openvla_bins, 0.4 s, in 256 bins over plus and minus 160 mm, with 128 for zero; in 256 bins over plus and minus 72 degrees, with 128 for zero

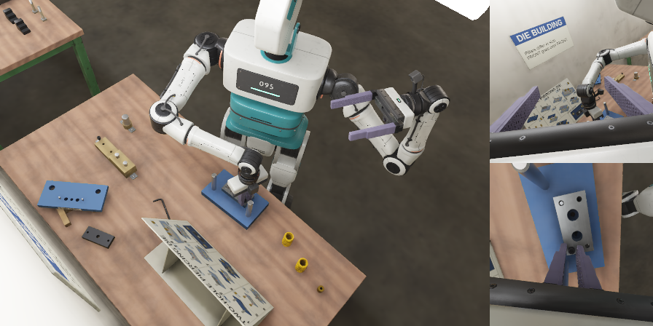R 0 132 1369, -7 53 85, 86 -40 32, 19. L 270 -120 1041, -98 22 -4, -19 -70 69, 128. Base. Camera 1283, 7 -54 -84

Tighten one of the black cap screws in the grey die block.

128 128 128 129 117 110 38 128 128 128 128 128 128 255 128 128 128
